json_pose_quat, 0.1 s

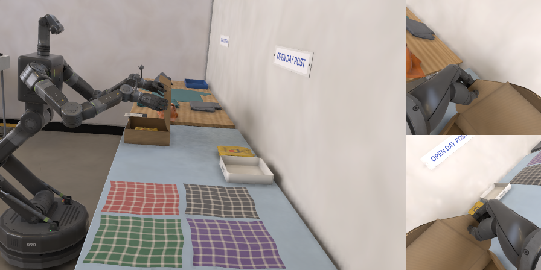R 702 -191 264, 74 61 -29, 64 -77 1, 0, tips 15 37 123, 21 51 124, 5 52 127, -13 58 121, -27 49 109. L 702 187 263, 74 -61 -29, -64 -77 0, 0, tips 15 -40 123, 22 -52 126, 5 -55 125, -13 -58 121, -28 -48 109. Base. Camera 666 -2190 674, 12 95 -28, 99 -10 10
{"right": {"position": [0.702, -0.191, 0.264], "rotation": [0.197, -0.755, -0.274, -0.563], "gripper": 0.000, "thumb": [0.015, 0.037, 0.123], "index": [0.021, 0.051, 0.124], "middle": [0.005, 0.052, 0.127], "ring": [-0.013, 0.058, 0.121], "little": [-0.027, 0.049, 0.109]}, "left": {"position": [0.702, 0.187, 0.263], "rotation": [0.202, 0.754, -0.275, 0.561], "gripper": 0.000, "thumb": [0.015, -0.040, 0.123], "index": [0.022, -0.052, 0.126], "middle": [0.005, -0.055, 0.125], "ring": [-0.013, -0.058, 0.121], "little": [-0.028, -0.048, 0.109]}, "base": [0.000, 0.000, 0.000]}

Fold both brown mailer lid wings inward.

{"right": {"position": [0.699, -0.183, 0.263], "rotation": [0.198, -0.755, -0.268, -0.564], "thumb": [0.016, 0.046, 0.120], "index": [0.021, 0.046, 0.122], "middle": [0.005, 0.043, 0.121], "ring": [-0.013, 0.055, 0.120]}, "left": {"position": [0.701, 0.179, 0.263], "rotation": [0.201, 0.753, -0.271, 0.565], "thumb": [0.017, -0.050, 0.120], "index": [0.020, -0.043, 0.123], "middle": [0.005, -0.050, 0.123], "ring": [-0.013, -0.054, 0.120], "little": [-0.028, -0.049, 0.110]}}
